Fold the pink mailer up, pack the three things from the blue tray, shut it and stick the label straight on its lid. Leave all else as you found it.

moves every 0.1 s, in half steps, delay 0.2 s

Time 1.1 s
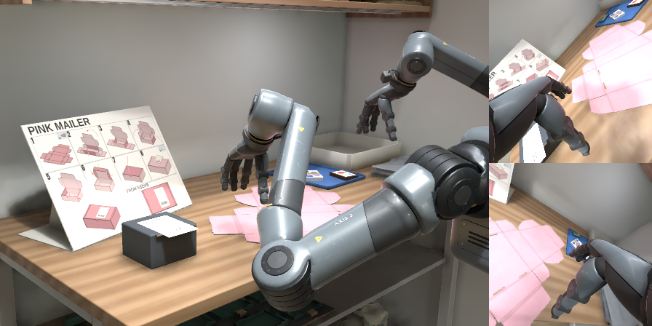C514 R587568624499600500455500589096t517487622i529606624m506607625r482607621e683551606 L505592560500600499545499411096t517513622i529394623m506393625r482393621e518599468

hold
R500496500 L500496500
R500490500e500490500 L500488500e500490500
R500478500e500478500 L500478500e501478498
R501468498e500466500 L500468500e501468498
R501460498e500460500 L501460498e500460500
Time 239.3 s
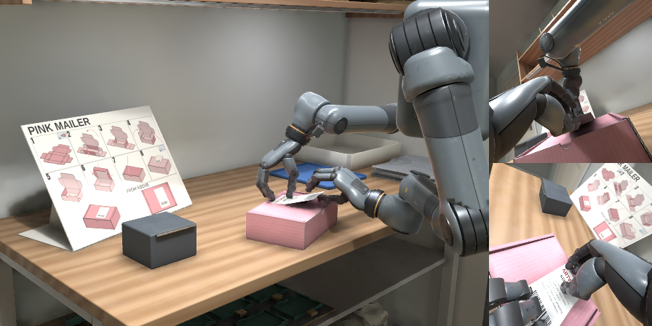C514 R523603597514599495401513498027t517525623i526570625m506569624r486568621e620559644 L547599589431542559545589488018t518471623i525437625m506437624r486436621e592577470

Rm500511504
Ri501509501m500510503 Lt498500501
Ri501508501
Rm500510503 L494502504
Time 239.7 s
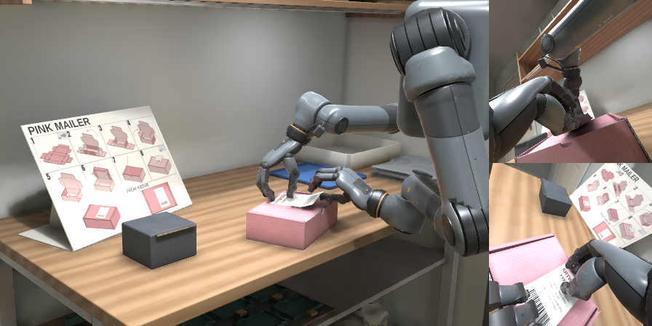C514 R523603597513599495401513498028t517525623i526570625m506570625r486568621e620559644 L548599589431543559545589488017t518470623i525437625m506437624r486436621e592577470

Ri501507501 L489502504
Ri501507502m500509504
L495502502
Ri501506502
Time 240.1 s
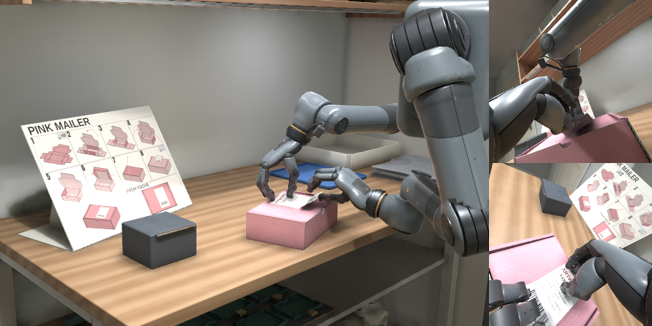C514 R523603597513599495401513498028t517525623i526570625m506569625r486568621e620559644 L547599589431543559545589488017t517470624i525437625m506437624r486436621e592577470

Rm500509503
L497502501t500502500i500498500m500498500r500498500
L504502493t500507500i501493500m500493500r499493500
Ri501506500 L514500482
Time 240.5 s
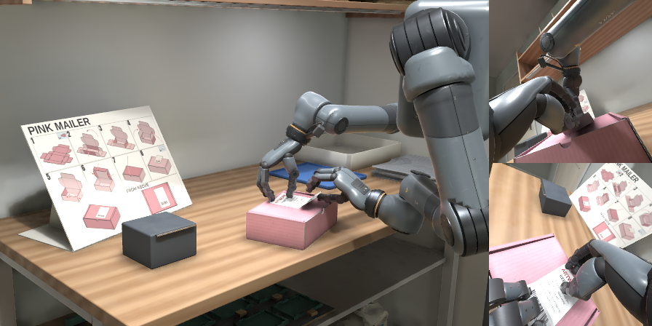C514 R523603597513599495401513498027t517525623i525569626m506569625r486568621e620559644 L547599589431543559545589488017t517470624i525437625m506437624r486436621e592577470

L514500480e500494482
L509500487e497496487
Rm500509503 L503500495
Rm500509503 L501502498
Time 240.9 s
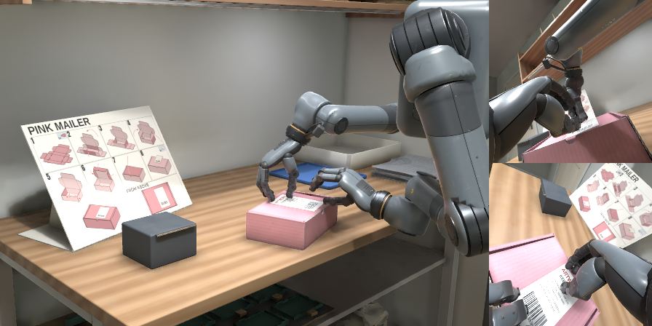C514 R523603597513599495401513498027t517525623i526569625m506568625r486568621e620559644 L550599586431543559545589488030t517476624i526430625m506430624r485430621e592576467

R504522504i500505501
hold
hold
hold
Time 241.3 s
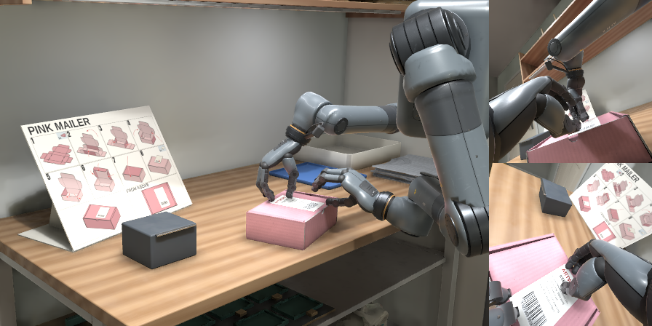C514 R523603597513599495401513497027t517525623i526569625m506568625r486568621e620559644 L551599585431543559545589488030t517477624i526430625m506430624r485429621e592576466

hold
Ri500504501 L500500504
hold
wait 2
R504502502500500496500t500497500i501506501m500512502r500502500 L492490462t500504500i500496500m500496500r500496500
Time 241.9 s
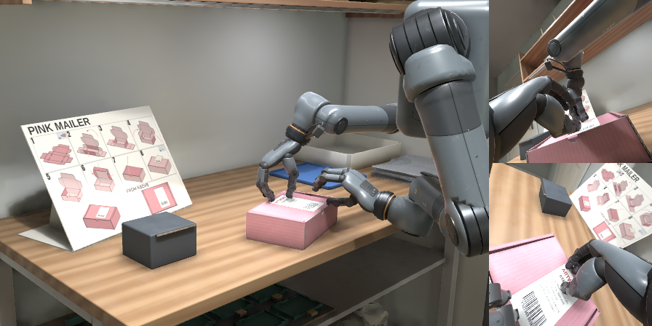C514 R523603597513599495401513497027t517525623i526569625m506568625r486568621e620559644 L551599585431543559545589488030t517477624i526430625m506430624r485429621e592576466

R505486498500500500500i501507501m500513502 L486478426t500510500i501490500m500490500r499491500
R525486490500502509500t500498500i500504500r500502500 L485474410t500515500i501485500m500485500r499487500
R551494479500504513500i500498499m500498499 L488474413t500513500r499488500e487456424
R566502475499504515500i500496499m500492498e578498497 L493478429e486460439
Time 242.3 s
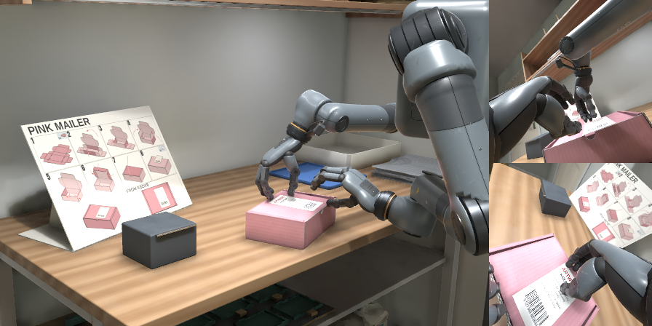C514 R525601596511599495401511498038t516523623i526575626m506580627r485570621e623559645 L548596573432543559545588488047t517485624i526421625m506421625r485422621e592570454

R565506477498502517500i500496499m500491498 L496484451m500497500e489468459
R539516486499502511500i500498500 L496492473e494482477
R513526496 L496498487500498500500e498494490
R498522499 Le501498498
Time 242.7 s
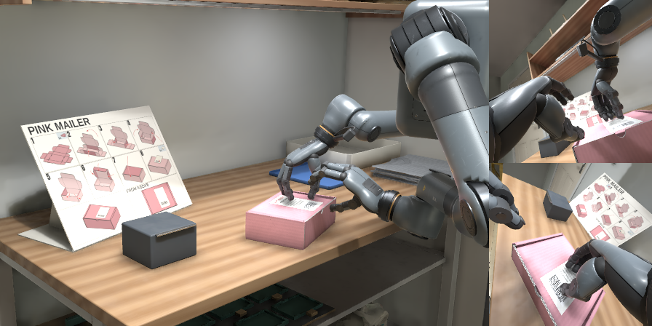C514 R537603592500600495400500500032t516523623i526571624m506572625r485571621e638559643 L547592561432543559545588488062t517493624i527415625m506414624r484414621e589563444

R497516501
hold
R504514502
Rm500503502
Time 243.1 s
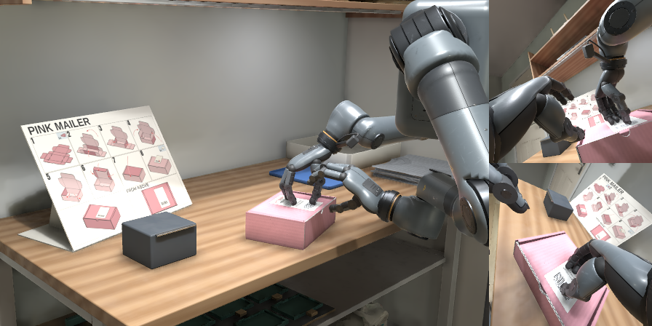C514 R536604592499600495400499500030t516523623i526570624m506569623r485571621e639559642 L547592560431543559545588488062t517493624i527415625m506414624r484414621e589562443

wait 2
Rm500504502
Ri500502501m500504503 L500500500
Rm500505503
L500500500
Ri500503500 L500500500
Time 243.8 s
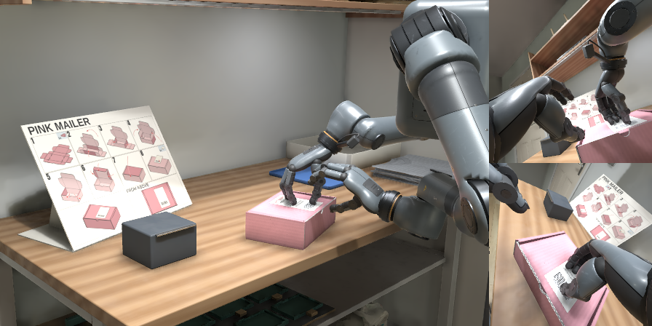C514 R536604592498600495400498500030t516523623i526570625m506569624r485571621e639559642 L547592560431543559545588488062t517493624i527415625m506414624r484414621e589562443

Rm500506503
hold
R502516501501500498500
R504516500504500506500m500507503
R504516500506500510500
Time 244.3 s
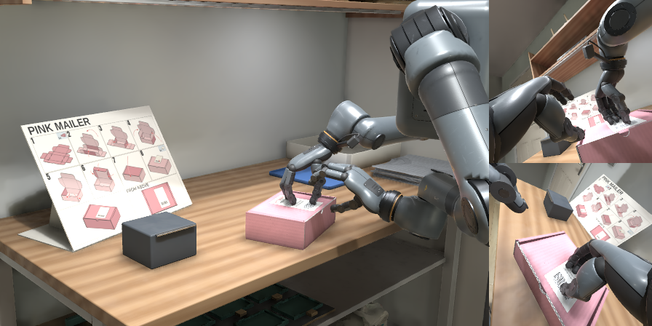C514 R536604592498600495400498500031t516523623i526572625m506569624r485571621e639559642 L548592560431543559545588488062t517493624i527415625m506414624r484414621e589562443

R503518499505500507500i500499500m500508503
R502518501503500504500
Rm500503501
Rt501498501i500499500m500501500
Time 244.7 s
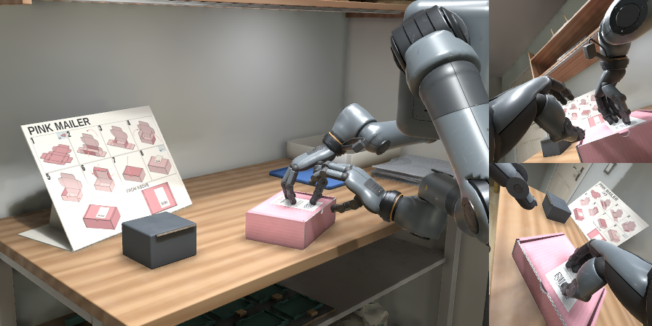C514 R537604591491600500400491500032t516524623i526572625m506574627r485571621e642560640 L548592560431543559545588488062t517493624i527415625m506414624r484414621e589562443

hold
Rt502497501m500500499
R492498512t502490502i501506500m500506499r499506500
R481462524t502483501i501511500m500510498r499512500
R473436545500500500500t501478500i502516500m500513499r499516500
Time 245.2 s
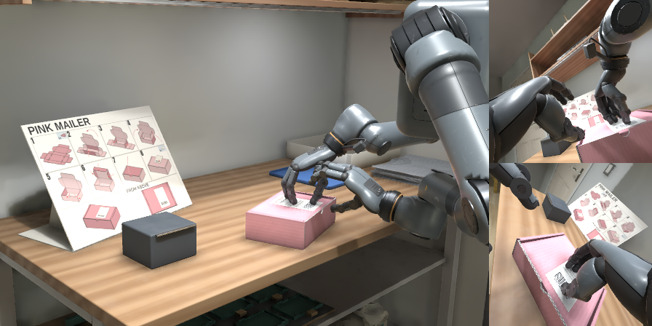C514 R537604592492600499400492500034t517523623i526572625m506575626r485572621e642560641 L548592560431543559545588488062t517493624i527415625m506414624r484414621e589562443

R476438569496498498500t500487499i501513500m500510499r499513500
R496456588493496492500t499494499
R522472594489496486500t499500500m500502500
R540482594486494484500
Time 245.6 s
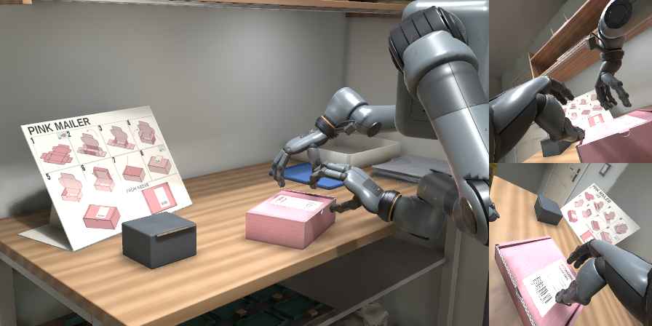C514 R533592606495600497400495499068t518504624i527588625m506588625r484588621e640549650 L547592560431543559545588488062t517493624i527415625m506414624r484414621e589562443

R547484593485494481500e540372536
R542486582487496482500
R530488565490498488500
R519494541493498492500
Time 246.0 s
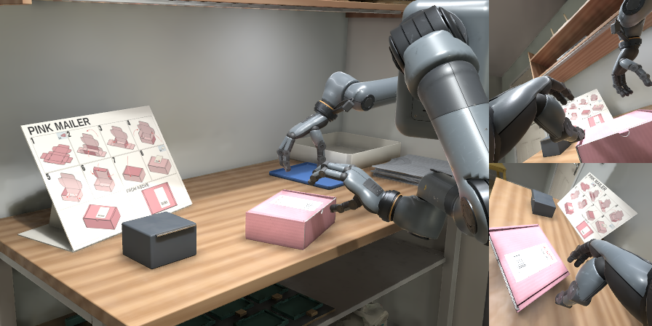C514 R542588625508599487400507495068t517504624i527588625m506589625r484588621e649524657 L547592560431543559545588488062t517493624i527415625m506414624r484414621e589562443

R512498522
R505498507499500497500
R502500501
R500500500
